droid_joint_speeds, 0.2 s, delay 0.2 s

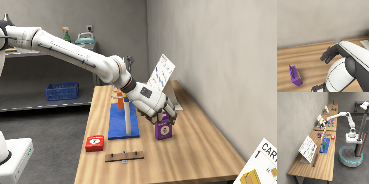R joints 11 19 95 19 35 3, 757 -25 173, 15 51 -85, 86 -49 -14, 96, tips 21 8 177, 34 125 178, 9 125 178, -14 57 94, -30 55 84. Torso joints 403. Base. Camera 605 -1061 616, 8 95 -31, 99 -10 -5

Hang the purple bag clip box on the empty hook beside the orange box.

[0.09, 0.53, -0.54, 0.52, 0.60, -1.17, 0.29, 0.000, 0.000, 0.000, 0.000, 0.000, 0.000, 0.000, 0.000, 0.000, 0.000, 0.000, 0.000, 0.000, 0.000, 0.000, 0.000, 0.000, 0.000, 0.00]
